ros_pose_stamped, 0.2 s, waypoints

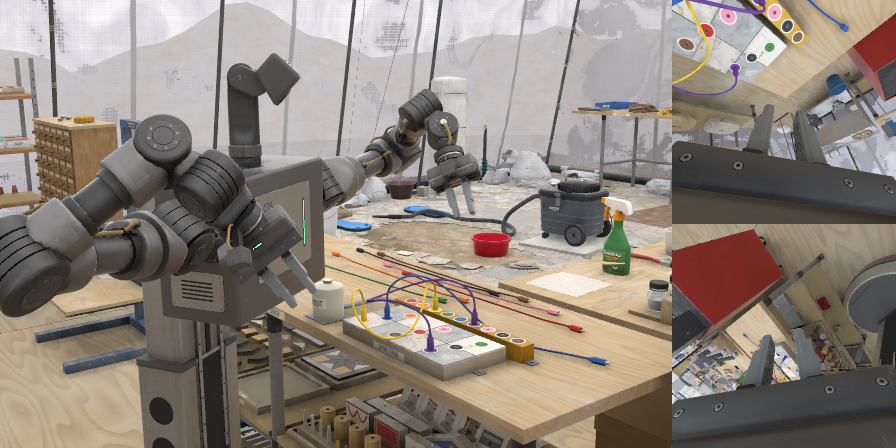R 356 -361 324, 37 47 -80, -70 -42 -57, 24. L 388 361 308, 39 -46 -80, 91 10 40, 24. Base. Camera 882 -1325 659, -42 88 -21, 90 43 -2
right_pose: {position: {x: 0.3564, y: -0.3612, z: 0.3236}, orientation: {x: -0.841, y: 0.439, z: -0.060, w: 0.310}}
right_gripper: {position: 0.0241}
left_pose: {position: {x: 0.3876, y: 0.3606, z: 0.3076}, orientation: {x: 0.672, y: 0.668, z: -0.024, w: 0.318}}
left_gripper: {position: 0.0242}
base: {forward: 0.0000, left: 0.0000, turn_left: 0.000}

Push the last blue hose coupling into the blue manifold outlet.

right_pose: {position: {x: 0.3575, y: -0.3612, z: 0.3231}, orientation: {x: -0.841, y: 0.440, z: -0.060, w: 0.309}}
left_pose: {position: {x: 0.4336, y: 0.3592, z: 0.2845}, orientation: {x: 0.731, y: 0.598, z: 0.037, w: 0.327}}
